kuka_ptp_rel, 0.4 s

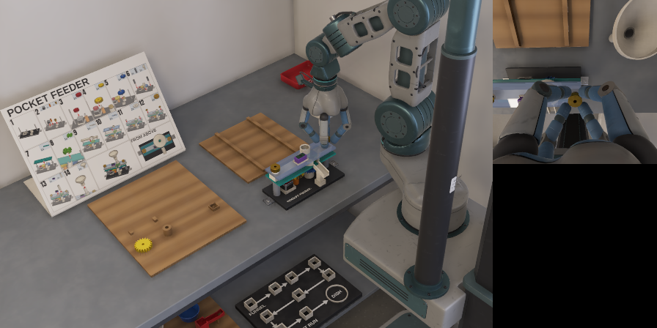R joints 24 -34 -8 142 0 47 147, 437 -27 108, -1 0 -100, -72 -69 0, 24, tips 0 -22 157, 22 0 158, 0 22 158, -23 0 157. Torso joints 563. Base. Camera -590 934 1148, 65 -44 -62, -61 -79 -8

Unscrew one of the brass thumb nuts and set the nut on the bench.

PTP_REL {A1 -0.69, A2 0.58, A3 -0.49, A4 0.39, A5 0.53, A6 -0.12, A7 3.58}
GRIP(7.6)
SET_thumb({thumb_x 0.0, thumb_y 1.5, thumb_z 0.2})
SET_index({index_x -3.8, index_y 0.0, index_z -1.4})
SET_middle({middle_x 0.0, middle_y -3.9, middle_z -1.4})
SET_ring({ring_x 4.9, ring_y 0.0, ring_z -0.9})
